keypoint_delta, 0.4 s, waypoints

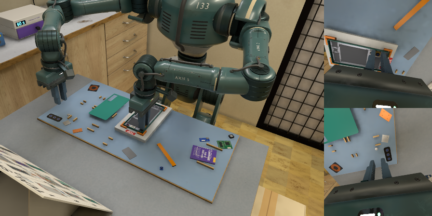R -307 545 724, 0 100 0, -47 0 -88, 18. L -17 573 652, 0 100 0, -47 0 -88, 16. Base. Camera 616, 5 61 79, 100 -8 0

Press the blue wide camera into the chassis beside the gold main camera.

L501498501498499498498500498 B499500500
